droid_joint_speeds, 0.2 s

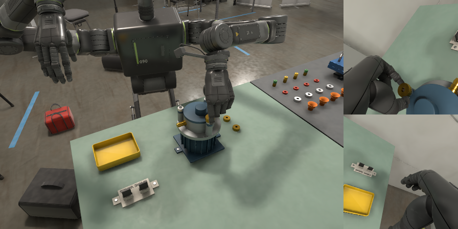R joints 135 58 -77 111 -86 102 -127, 435 -249 1129, 0 0 -100, 100 0 0, 96, tips 15 -12 123, 21 106 124, 4 106 125, -13 107 122, -28 104 102. L joints 116 41 -88 103 75 -77 55, 560 128 977, 0 0 -100, -99 17 0, 11, tips 13 -28 124, 15 -65 126, 7 -44 64, -9 -41 57, -21 -40 52. Torso joints 176. Base. Camera 1037 -51 1417, -76 10 -65, 17 98 -5

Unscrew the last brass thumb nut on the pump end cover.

[0.02, -0.01, 0.01, -0.01, 0.01, 0.01, -0.01, 0.00, 0.000, 0.000, 0.000, 0.000, 0.000, 0.000, 0.000, 0.000, 0.000, 0.000, 0.000, 0.000, 0.000, 0.000, 0.000, 0.24, -0.60, -0.28, -0.23, -0.17, -1.13, 2.11, 1.00, 0.006, 0.005, 0.003, 0.000, 0.000, 0.000, 0.000, -0.005, -0.008, -0.005, -0.004, -0.003, 0.000, 0.000, 0.000, -0.006, 0.000, 0.000, 0.00]
